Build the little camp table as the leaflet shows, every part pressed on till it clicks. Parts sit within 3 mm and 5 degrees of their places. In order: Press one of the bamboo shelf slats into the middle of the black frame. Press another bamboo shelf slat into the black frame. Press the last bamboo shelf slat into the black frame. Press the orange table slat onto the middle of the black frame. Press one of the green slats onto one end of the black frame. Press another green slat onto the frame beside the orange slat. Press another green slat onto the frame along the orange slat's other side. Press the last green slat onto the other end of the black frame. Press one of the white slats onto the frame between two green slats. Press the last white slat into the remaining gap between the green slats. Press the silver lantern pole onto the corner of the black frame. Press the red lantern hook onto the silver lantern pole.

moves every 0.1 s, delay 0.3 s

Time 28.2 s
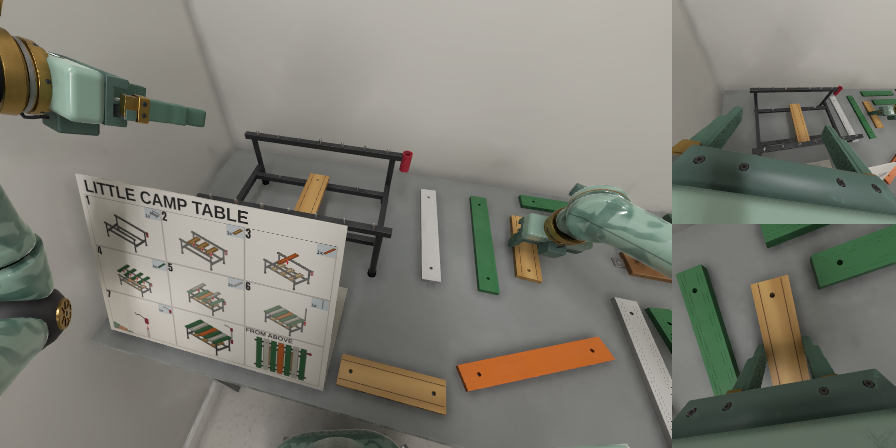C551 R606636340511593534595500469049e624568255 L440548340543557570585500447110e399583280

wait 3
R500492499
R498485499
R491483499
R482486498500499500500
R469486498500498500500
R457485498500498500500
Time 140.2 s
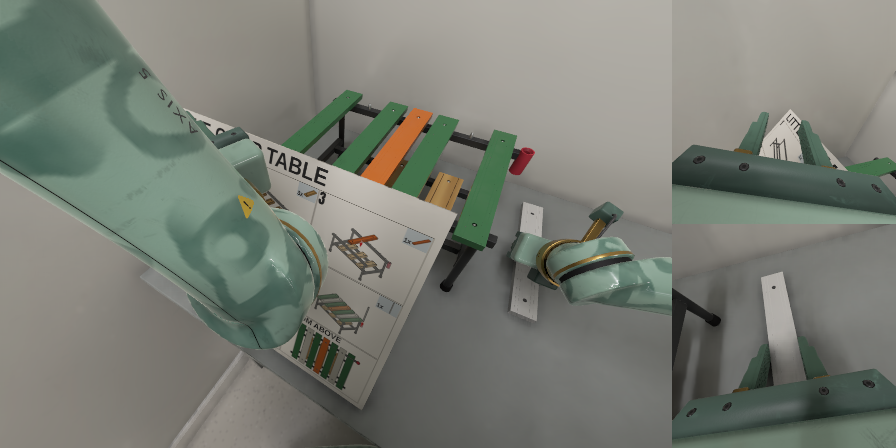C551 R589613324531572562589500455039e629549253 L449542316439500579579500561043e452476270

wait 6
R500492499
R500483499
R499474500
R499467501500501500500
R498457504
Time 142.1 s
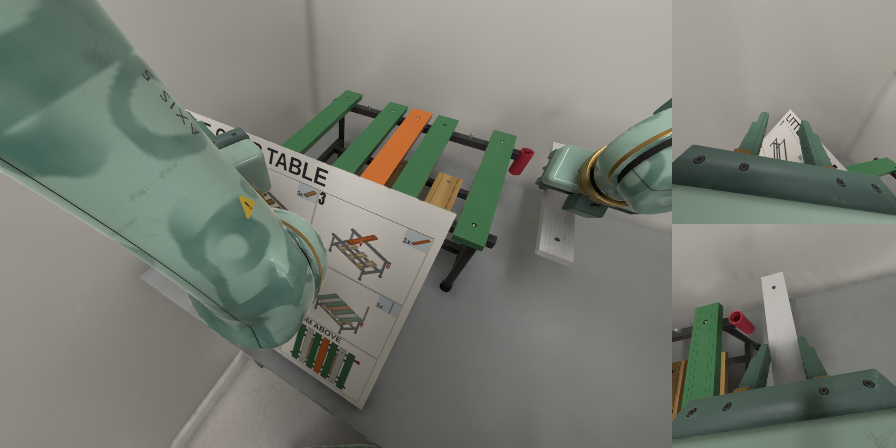C551 R584575331535572560586500449039e627539261 L449542316439499579579500561043e452476270

R452487520
R450492518
R449496517
R449499517500498501500
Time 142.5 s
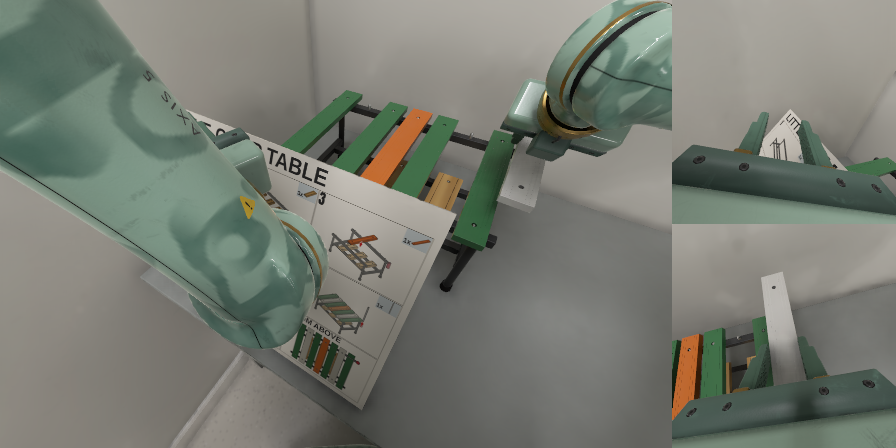C551 R568563341537572559585500447039e614533281 L449542316439500579579500561043e452476270

R449501517
R449502517500498500500
R448501517501498500500
R448502517501498501500
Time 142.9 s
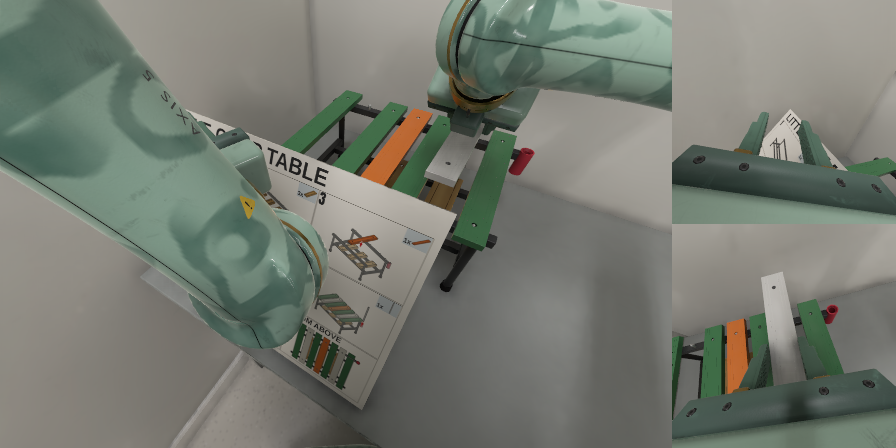C551 R546560349537572559585500447039e595527296 L449542316439500579579500561043e452476270

R449503517
R454503517
R459503516
R468504512
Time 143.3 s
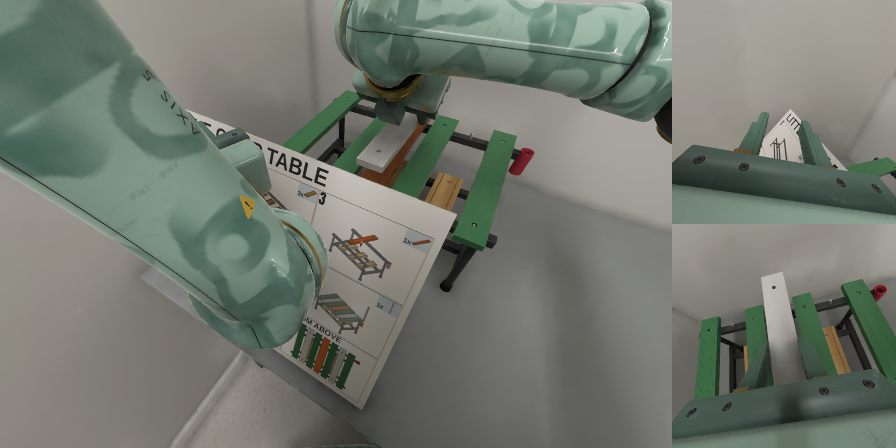C551 R520562358536572559586499449039e567527306 L449542316439500579579500561043e452476270

R477504509
R487507506
R496509503500499500500
R500508501
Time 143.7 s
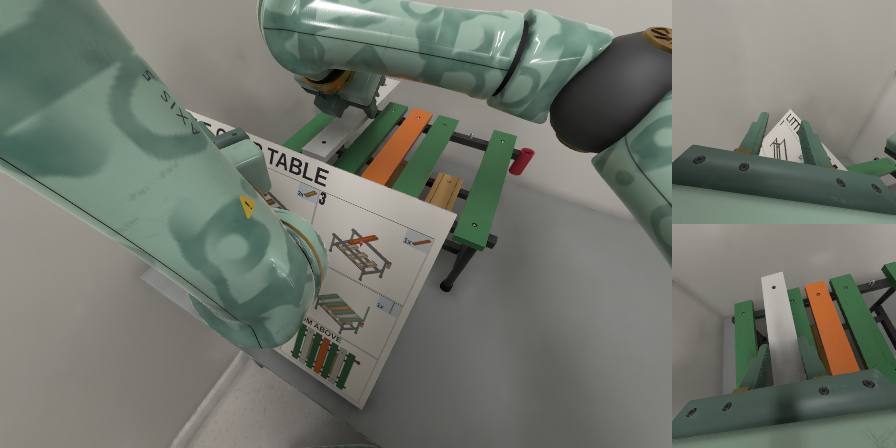C551 R505563364536572560586500449039e554529307 L449542316439500579579500561043e452476270

R501506500
hold
hold
hold
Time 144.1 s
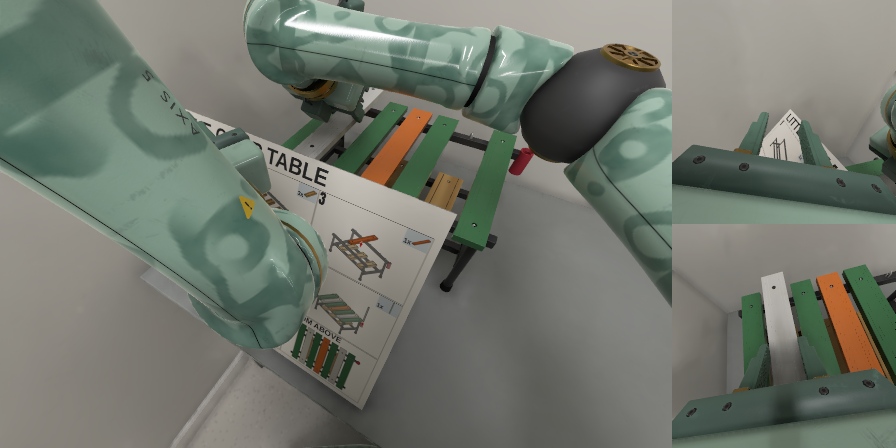C551 R501566366535572560586500450039e550532307 L449542316439500579579500561043e452476270

R499503499
R498506499
R498507499
R499506499
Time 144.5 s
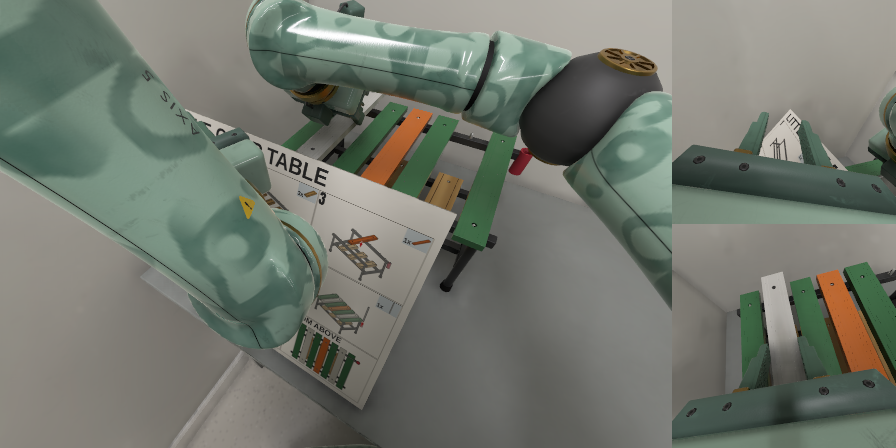C551 R501567366535572560586500450039e550532307 L449542316439500579579500561043e452476270

R500505499
R500505499
R500506500
R501508500
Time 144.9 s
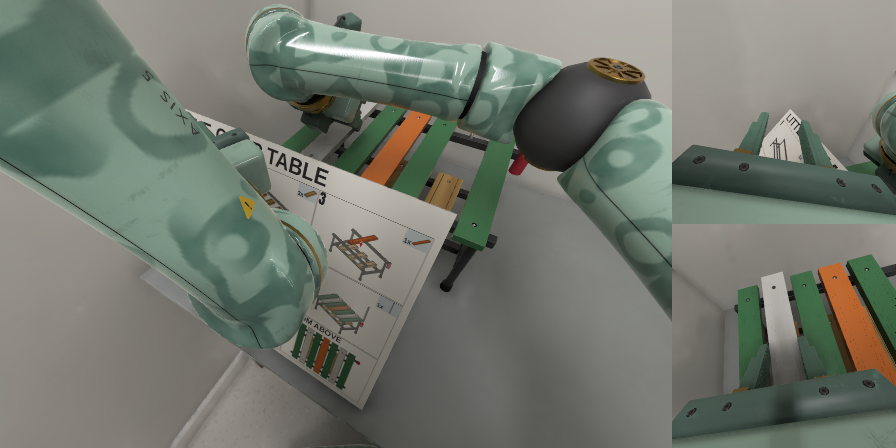C551 R500570366535572560587500450039e549534307 L449542316439500579579500561043e452476270

R501510500
R501511499
R501515499
R501518499
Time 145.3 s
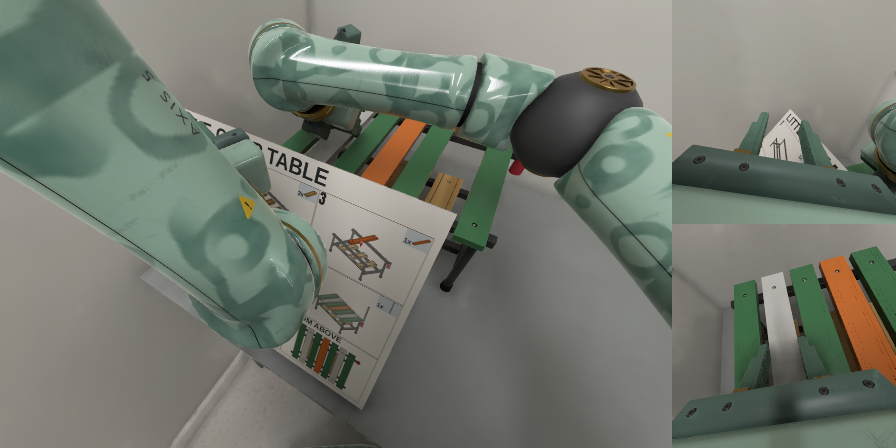C551 R501573366535571561587500450039e550536308 L449542316439499579579500561043e452476270

R501518500
hold
hold
hold
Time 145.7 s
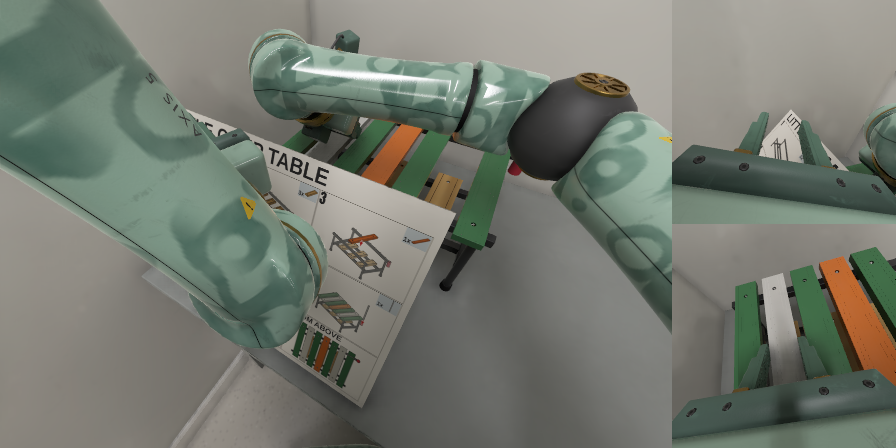C551 R500574366536569563587501450039e549537308 L449542316439499579579500561043e452477271

R501510500496500501500
R501504500
R501500499
R501497499
hold
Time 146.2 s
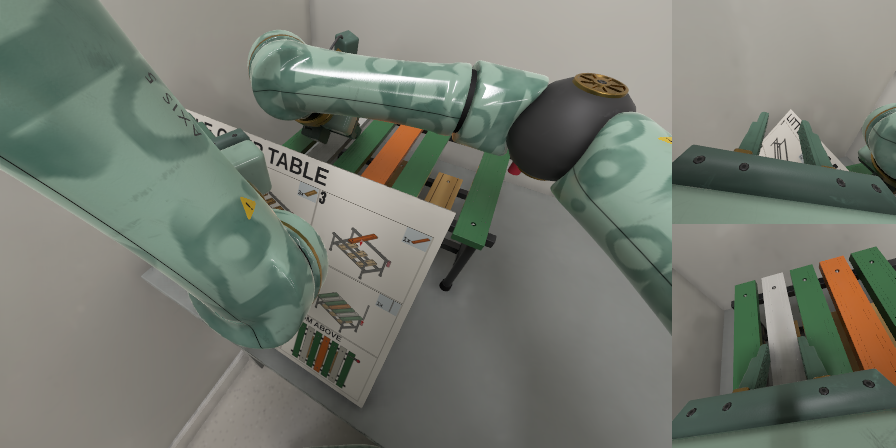C551 R500574366536570562587500450039e549537308 L449542316439499579579500561043e452477271

hold
hold
R501498499
R501499499500500500510
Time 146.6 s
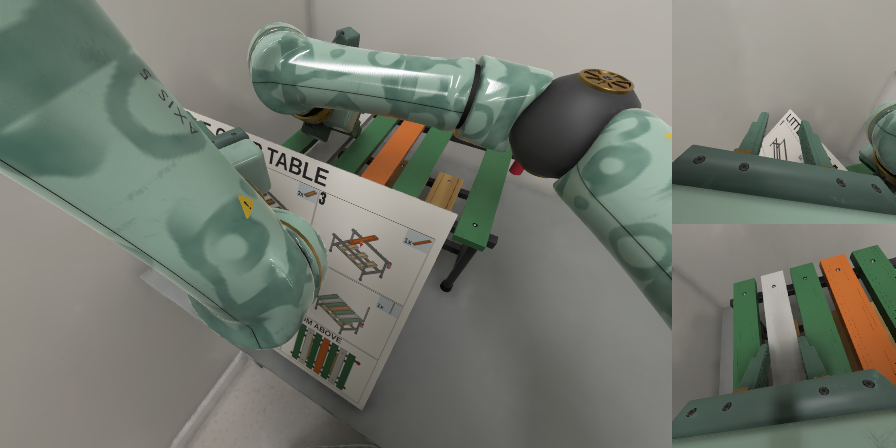C551 R500574365535571560587499450039e549536307 L449542316439500579579500561043e452476270

R501500499500500500504
hold
hold
R501499499
R501495499
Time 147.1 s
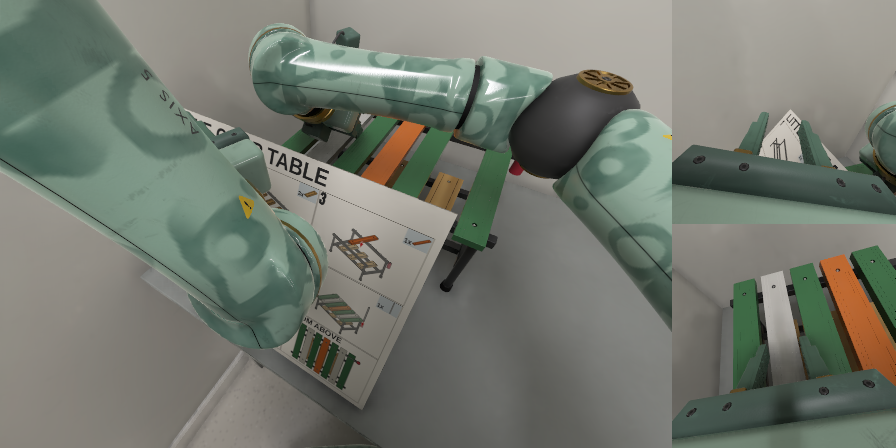C551 R501574366535571561587499450042e549536307 L449542316439500579579500561043e452476270

R500490499
R500486499
R501485499500499500500 L501499500500501500519
R505481505500496500500 L502494506500502500500
R509476512502493499500 L504487514500504500500
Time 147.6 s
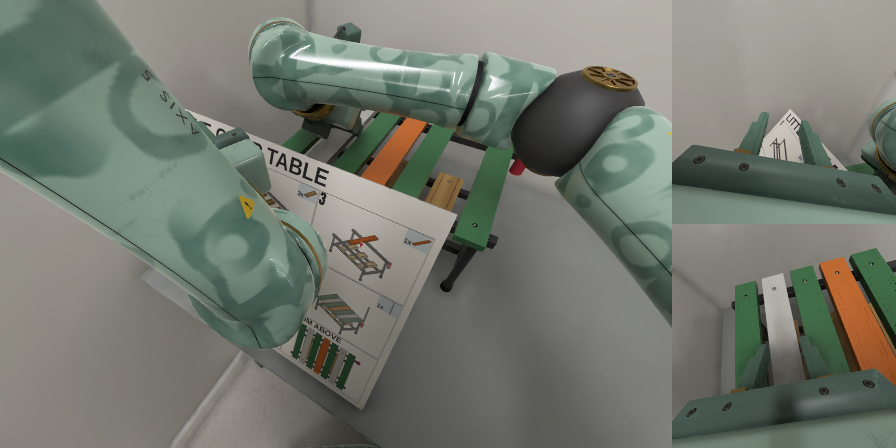C551 R501572366535571560587500450043e550535307 L449542316439500579579500561043e452476270

R514470518504489498500 L507480524499507499500
R519466522505485498500 L510475532498509499500e447508515
R523464524505485499500 L516473537498510499500e445518521
R525466524505486499500 L521473539499512500500
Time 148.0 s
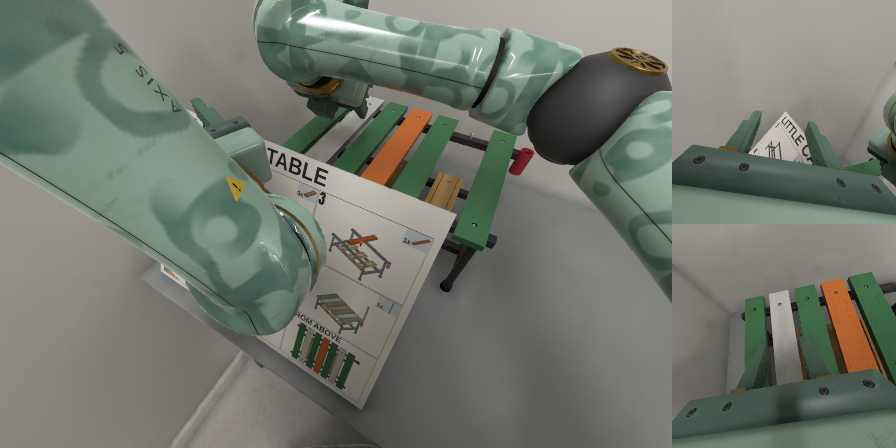C551 R503563368532571563589500455043e552532307 L450539319441500581581500559062e447476271

R524471520505488499500 L527478539501513501500
R521477515504490499500 L532484536502513501500
R516483511503492499500 L531489531502511501500
R512487508503495500500 L527491526502509501500
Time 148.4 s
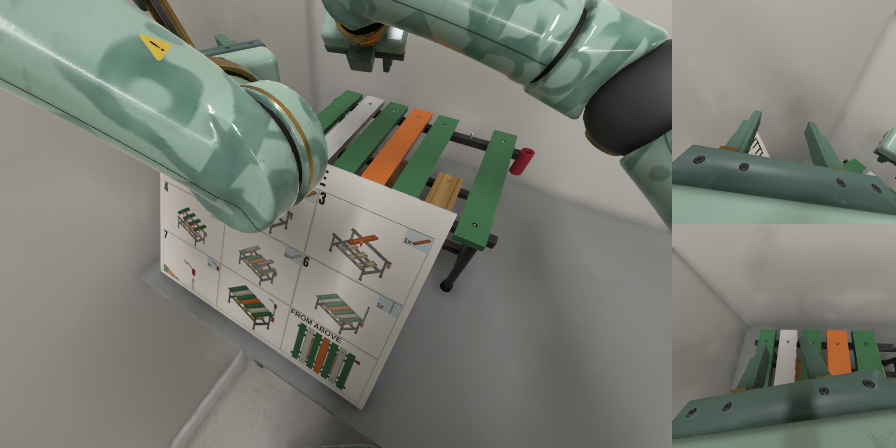C551 R514547380517565574598500478043e568529306 L459527337456503590590500544062e422486282

R506493504 L521493519502507501500
R502498500500499500500 L516495513501505500500
R500499499 L509498506501503500500
L504499501501502500500
